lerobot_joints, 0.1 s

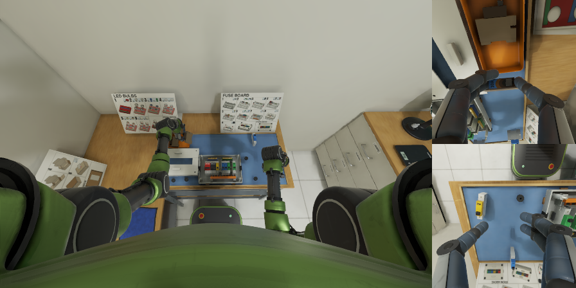R joints 5 -15 110 -39 -87 -101, 372 -316 179, 0 0 -100, -10 100 0, 54, tips 0 -36 145, 12 35 146, -12 35 147. L joints 6 16 64 26 -43 151, 626 224 121, 2 -14 -99, 98 -21 5, 32, tips 0 25 145, 12 -17 145, -12 -31 147. Torso joints 841. Base. Head 0 63. Camera 97 1 1027, 45 0 -89, 0 -100 0
{"right_j1.pos": 5.2, "right_j2.pos": -15.1, "right_j3.pos": 110.0, "right_j4.pos": -39.2, "right_j5.pos": -86.7, "right_j6.pos": -101.4, "right_grip.pos": 43, "right_thumb_x.pos": 0.0, "right_thumb_y.pos": -35.8, "right_thumb_z.pos": 145.2, "right_index_x.pos": 11.5, "right_index_y.pos": 35.1, "right_index_z.pos": 146.4, "right_middle_x.pos": -11.5, "right_middle_y.pos": 35.2, "right_middle_z.pos": 146.5, "left_j1.pos": 5.9, "left_j2.pos": 16.3, "left_j3.pos": 64.1, "left_j4.pos": 26.4, "left_j5.pos": -43.0, "left_j6.pos": 151.4, "left_grip.pos": 26, "left_thumb_x.pos": 0.0, "left_thumb_y.pos": 25.5, "left_thumb_z.pos": 145.3, "left_index_x.pos": 11.5, "left_index_y.pos": -17.0, "left_index_z.pos": 145.1, "left_middle_x.pos": -11.5, "left_middle_y.pos": -30.9, "left_middle_z.pos": 146.9, "t1.pos": 841.4, "forward.pos": 0.0, "left.pos": 0.0, "turn_left.pos": 0.0, "pan.pos": 0.0, "tilt.pos": 62.9}

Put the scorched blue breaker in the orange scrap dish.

{"right_j1.pos": 5.2, "right_j2.pos": -15.1, "right_j3.pos": 110.0, "right_j4.pos": -39.2, "right_j5.pos": -86.7, "right_j6.pos": -101.4, "right_grip.pos": 43, "right_thumb_x.pos": 0.0, "right_thumb_y.pos": -35.6, "right_thumb_z.pos": 145.3, "right_index_x.pos": 11.5, "right_index_y.pos": 35.5, "right_index_z.pos": 146.4, "right_middle_x.pos": -11.5, "right_middle_y.pos": 35.5, "right_middle_z.pos": 146.6, "left_j1.pos": 6.0, "left_j2.pos": 16.2, "left_j3.pos": 63.7, "left_j4.pos": 25.8, "left_j5.pos": -42.1, "left_j6.pos": 152.7, "left_grip.pos": 14, "left_thumb_x.pos": 0.0, "left_thumb_y.pos": 20.8, "left_thumb_z.pos": 144.2, "left_index_x.pos": 11.5, "left_index_y.pos": -19.5, "left_index_z.pos": 145.6, "left_middle_x.pos": -11.5, "left_middle_y.pos": -21.3, "left_middle_z.pos": 144.9, "t1.pos": 841.5, "forward.pos": -0.1, "left.pos": 0.0, "turn_left.pos": 0.0, "pan.pos": 0.1, "tilt.pos": 62.9}
